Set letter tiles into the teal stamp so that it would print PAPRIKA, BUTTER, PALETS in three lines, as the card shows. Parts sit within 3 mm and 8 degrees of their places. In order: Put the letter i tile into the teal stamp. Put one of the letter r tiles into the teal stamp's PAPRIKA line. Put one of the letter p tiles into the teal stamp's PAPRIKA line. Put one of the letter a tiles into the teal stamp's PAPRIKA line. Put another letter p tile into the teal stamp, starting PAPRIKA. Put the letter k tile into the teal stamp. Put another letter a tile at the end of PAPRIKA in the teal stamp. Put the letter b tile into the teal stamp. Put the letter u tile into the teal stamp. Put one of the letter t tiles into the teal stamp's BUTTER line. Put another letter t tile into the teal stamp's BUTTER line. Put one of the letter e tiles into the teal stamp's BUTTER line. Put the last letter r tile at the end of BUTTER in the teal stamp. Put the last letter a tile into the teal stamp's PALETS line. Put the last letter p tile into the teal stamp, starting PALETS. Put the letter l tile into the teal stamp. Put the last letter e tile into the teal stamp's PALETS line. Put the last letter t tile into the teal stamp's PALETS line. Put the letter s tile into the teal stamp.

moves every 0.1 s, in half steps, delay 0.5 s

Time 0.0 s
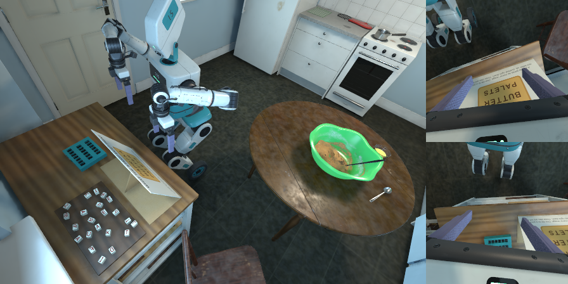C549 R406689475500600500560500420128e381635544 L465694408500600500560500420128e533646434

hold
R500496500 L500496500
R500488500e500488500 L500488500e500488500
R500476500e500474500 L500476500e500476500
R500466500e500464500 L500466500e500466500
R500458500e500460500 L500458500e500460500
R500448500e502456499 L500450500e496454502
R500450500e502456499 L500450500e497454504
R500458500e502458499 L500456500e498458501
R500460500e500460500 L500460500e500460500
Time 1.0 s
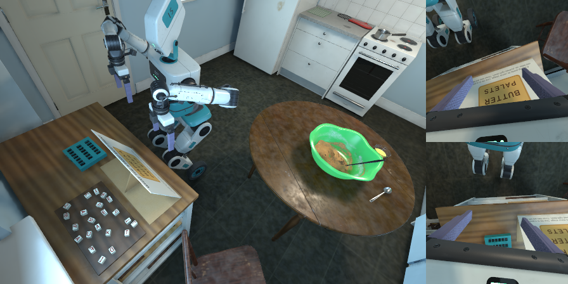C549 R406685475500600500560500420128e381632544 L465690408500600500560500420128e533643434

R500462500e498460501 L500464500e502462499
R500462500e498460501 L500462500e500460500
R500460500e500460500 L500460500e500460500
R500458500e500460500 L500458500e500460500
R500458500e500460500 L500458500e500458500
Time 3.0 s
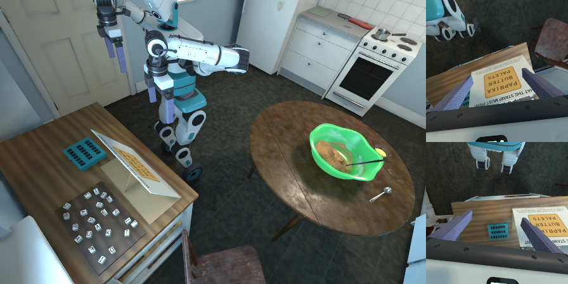C549 R406643475500600500560500420128e381589544 L465649408500600500560500420128e534600433

B500500508
B500500516
B500500523
L502500499 B500500531
R502500499 B500500538
B500500545
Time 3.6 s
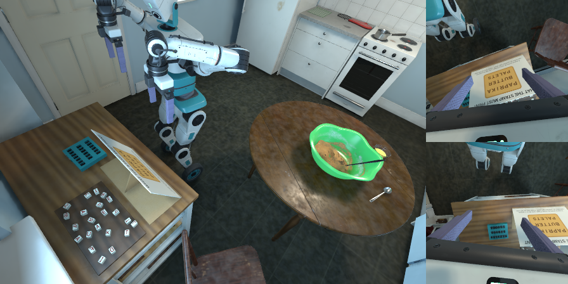C549 R406643475500600500560500420128e381590544 L466649408500600500560500420128e534600434

B500500551
L503500501 B500500557
B500500562
B500500567
B500500571
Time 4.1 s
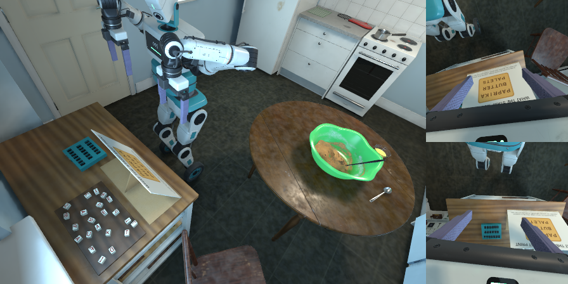C549 R413643469500600500568500426128e381589535 L479649408500600500568500427128e544600441

B500500575
B500500577
R502498500 L502498500 B500500579
B500500581
B500500582
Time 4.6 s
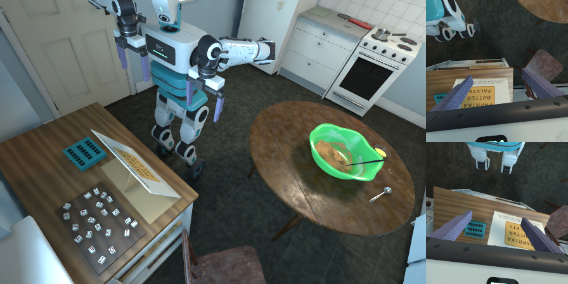C549 R432643458500600500583500444128e385590515 L510649414500600500583500444128e566601460

B500500581
B500500580
B500500579
B500500577
B500500573
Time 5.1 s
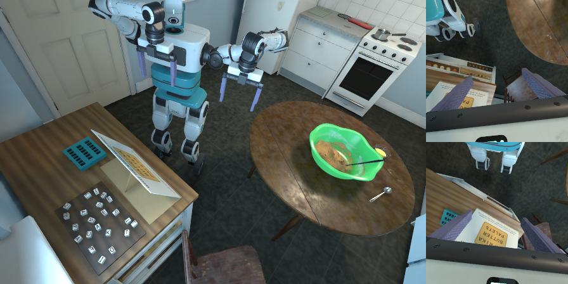C549 R459643451500600500596500471128e398589492 L547649432500600500596500471128e586601493

B500500569
L498500499 B500500565
B500500560
B500500554
R498500499 B500500548
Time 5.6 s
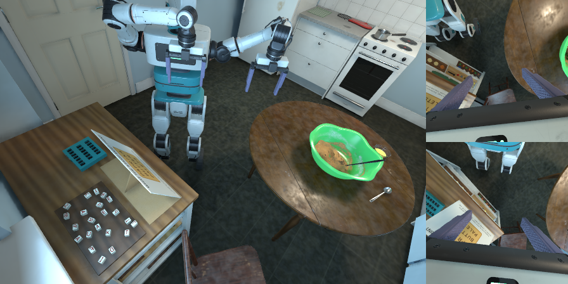C549 R488643452500600500600500501128e417589472 L577649461500600500600500501128e596601531

B500500542
B500500535
L499500499 B500500527
B500500520
R499500499 B500500513
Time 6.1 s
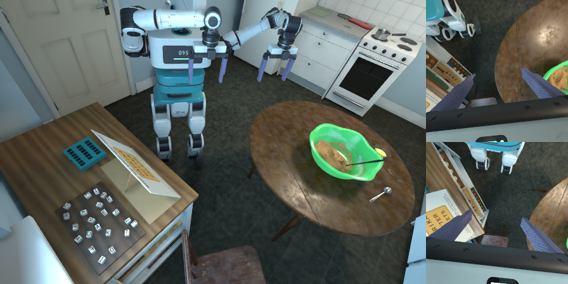C549 R509643459500600500597500525128e436589462 L593649489500600500597500526128e595601562

L500500497
hold
hold
hold
hold
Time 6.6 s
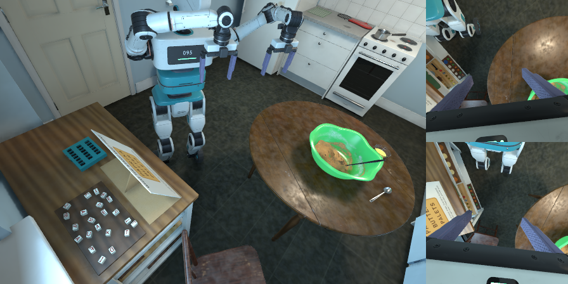C549 R520643465500600500593500537128e446589458 L599649505500600500593500537128e592600577

hold
B504500507
B512500520
B520501534
L504502499 B527501546
B533502557
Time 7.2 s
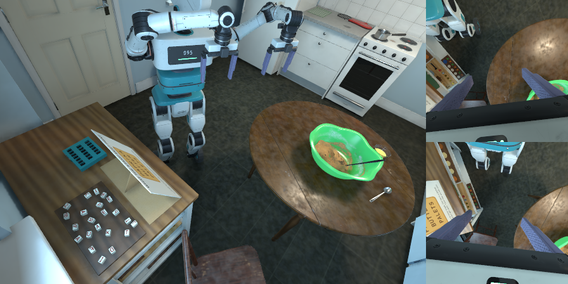C549 R520643465500600500592500538128e447589458 L599649506500600500592500538128e592600578

R501500502 B538502565
B541502569
B542502571
L498500501 B542503571
R501500502 L499500503 B540503568
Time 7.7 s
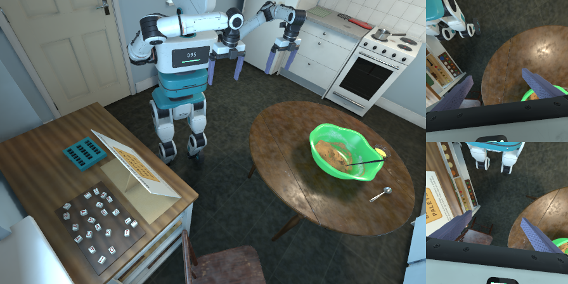C549 R531643463500600500588500547128e458589449 L606649511500600500588500547128e591600583

B536502562
B530502553
B524501542
L498498500 B517501529
L500498498 B509500515
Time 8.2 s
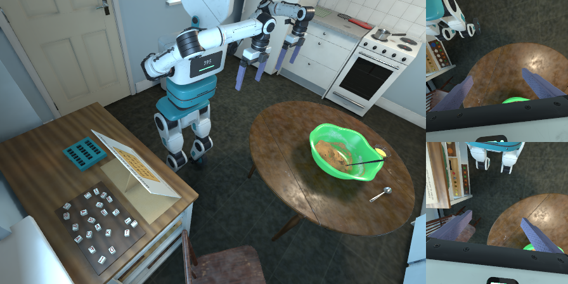C549 R561643463500600500573500568128e495589430 L620649529500600500573500568128e588600594

R498500498 L499498496 B503500502
B504500490
L498500500 B510500479
B517499469
R503502495 L505504495 B522499460
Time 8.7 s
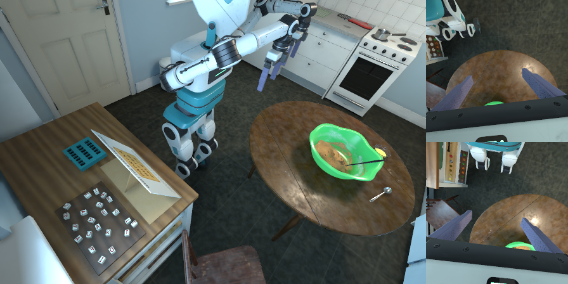C549 R582643468500600500559500581128e523590423 L628649544500600500559500581128e583600601

B526499451
B530499443
R499500498 B534498436
L501500497 B537498431
B539497427
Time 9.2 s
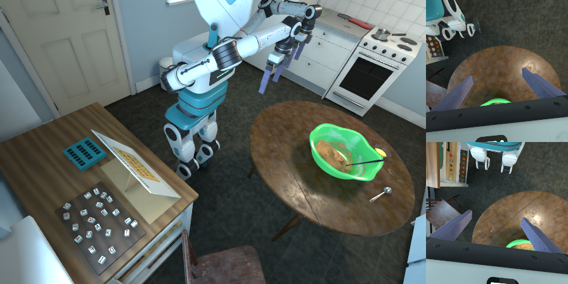C549 R583643461500600500563500578128e522589419 L633648534500600500563500578128e592600594

B540497424
B540497422
L499500498 B540497423
B539497425
B538497428
